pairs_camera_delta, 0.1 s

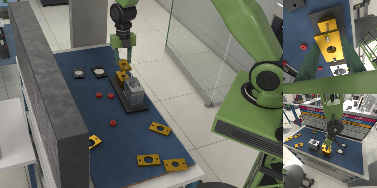R -86 -144 1536, -3 87 50, 93 -16 34, 47. Base. Camera 973, 9 -78 -62

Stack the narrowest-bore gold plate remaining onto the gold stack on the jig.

position x=-2 y=+15 z=+12 grip=-10 | base forward=+0 left=+0 turn_left=+0.0
